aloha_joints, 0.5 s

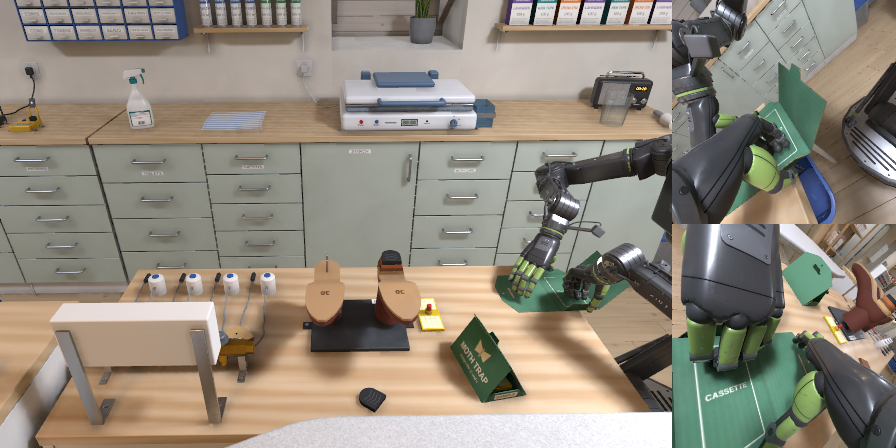R joints 59 33 -73 114 46 -66 32, 442 -14 14, 1 1 -100, 71 71 2, 96, tips 16 -36 107, 21 130 107, 4 130 108, -13 130 105, -31 125 83. L joints 56 46 -67 119 86 -65 -30, 350 70 23, 0 -1 -100, 7 100 -1, 32, tips 15 -23 124, 21 -71 125, 4 -71 125, -13 -71 122, -27 -73 109. Torso joints 349. Base. Camera 1008 1003 789, -2 -87 -49, -100 2 0
[0.975, 0.802, -1.168, 2.080, 1.497, -1.140, -0.518, 0.34, 0.015, -0.023, 0.124, 0.021, -0.071, 0.125, 0.004, -0.071, 0.125, -0.013, -0.071, 0.122, -0.027, -0.073, 0.109, 1.033, 0.578, -1.274, 1.983, 0.810, -1.156, 0.565, 1.00, 0.016, -0.036, 0.107, 0.021, 0.130, 0.107, 0.004, 0.130, 0.108, -0.013, 0.130, 0.105, -0.031, 0.125, 0.083, 0.349, 0.000, 0.000, 0.000]

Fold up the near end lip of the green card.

[0.987, 0.774, -1.170, 2.003, 1.587, -1.193, -0.589, 0.20, 0.015, -0.030, 0.124, 0.021, -0.062, 0.126, 0.004, -0.064, 0.125, -0.013, -0.063, 0.122, -0.027, -0.066, 0.109, 1.008, 0.640, -1.263, 2.043, 0.803, -1.114, 0.552, 1.00, 0.015, -0.024, 0.117, 0.021, 0.115, 0.119, 0.004, 0.116, 0.120, -0.013, 0.115, 0.117, -0.028, 0.113, 0.095, 0.349, 0.000, 0.000, 0.000]
